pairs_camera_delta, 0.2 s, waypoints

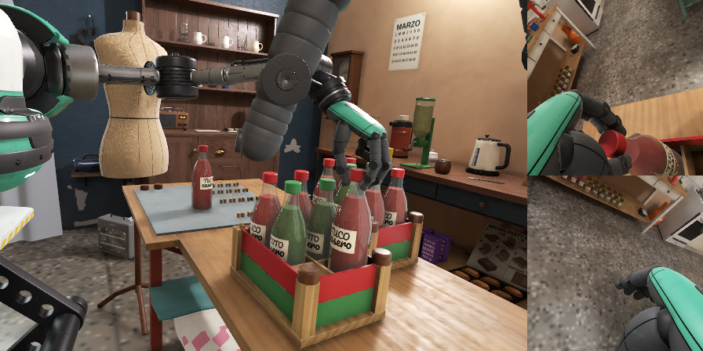R 58 -13 121, -7 97 21, 100 8 -3, 96, tips 15 -12 123, 21 106 124, 4 106 125, -13 107 122, -28 104 102. L 159 8 586, -4 98 18, -80 -14 58, 20, tips 16 -30 124, 24 -64 125, 7 -65 125, -10 -43 56, -22 -42 51. Base. Camera 368, 6 -98 -21

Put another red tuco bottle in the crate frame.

R: position x=-1 y=-1 z=-1 rotation rx=+0.2 ry=+0.2 rz=-0.6 thumb thumb_x=+0 thumb_y=+0 thumb_z=+0 index index_x=+0 index_y=+0 index_z=+0 middle middle_x=+0 middle_y=+0 middle_z=+0 ring ring_x=+0 ring_y=+0 ring_z=+0 | L: position x=-3 y=+27 z=+4 rotation rx=+0.0 ry=+0.0 rz=-0.1 grip=-16 thumb thumb_x=+3 thumb_y=-30 thumb_z=-12 index index_x=-2 index_y=+16 index_z=-6 middle middle_x=-1 middle_y=+14 middle_z=-7 ring ring_x=+0 ring_y=+0 ring_z=+0 little little_x=+1 little_y=+1 little_z=+1 | base forward=+0 left=+0 turn_left=+0.0
